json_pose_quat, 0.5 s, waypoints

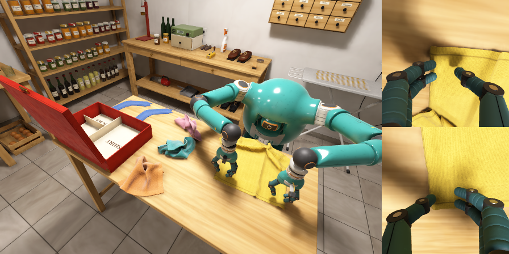R 574 -112 37, -1 2 -100, -10 100 2, 30, tips 0 -24 146, 12 23 146, -12 23 146. L 559 140 36, -1 1 -100, 11 -99 -1, 29, tips 0 24 146, 12 -23 146, -12 -22 146. Base. Camera 1116 -7 714, -68 -37 -63, -51 86 5
{"right": {"position": [0.574, -0.112, 0.037], "rotation": [0.003, 0.048, -0.999, -0.012], "gripper": 0.030, "thumb": [0.000, -0.024, 0.146], "index": [0.012, 0.023, 0.146], "middle": [-0.012, 0.023, 0.146]}, "left": {"position": [0.559, 0.140, 0.036], "rotation": [0.005, -0.998, -0.055, 0.003], "gripper": 0.029, "thumb": [0.000, 0.024, 0.146], "index": [0.012, -0.023, 0.146], "middle": [-0.012, -0.022, 0.146]}, "base": [0.000, 0.000, 0.000]}

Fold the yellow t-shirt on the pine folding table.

{"right": {"position": [0.585, -0.111, 0.029], "rotation": [0.003, 0.023, -1.000, -0.014], "index": [0.012, 0.022, 0.147], "middle": [-0.012, 0.022, 0.146]}, "left": {"position": [0.569, 0.142, 0.028], "rotation": [0.009, -1.000, -0.028, 0.001], "gripper": 0.030}}
